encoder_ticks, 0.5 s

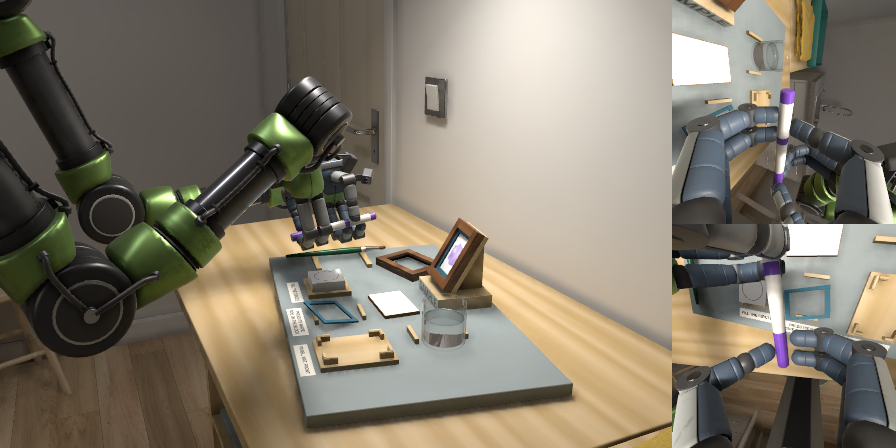R joints -25 18 106 50 -97 118, 501 94 997, 8 24 -97, 23 -95 -22, 14, tips 0 -17 128, 12 14 130, -12 14 130. L joints 13 12 87 105 -91 93, 583 102 1008, 23 -88 -42, -1 -43 90, 6, tips 0 12 128, 12 -11 130, -12 -11 130. Torso joints 639. Base. Camera 384 -812 1310, 17 94 -30, 98 -18 -2
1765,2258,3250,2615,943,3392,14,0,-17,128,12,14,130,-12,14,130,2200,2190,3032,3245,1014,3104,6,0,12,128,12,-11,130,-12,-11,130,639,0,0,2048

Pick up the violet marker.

1764,2259,3243,2616,943,3395,19,0,-19,129,12,17,130,-12,17,130,2200,2190,3032,3245,1014,3104,0,0,1,122,12,-1,125,-12,0,124,639,0,0,2048
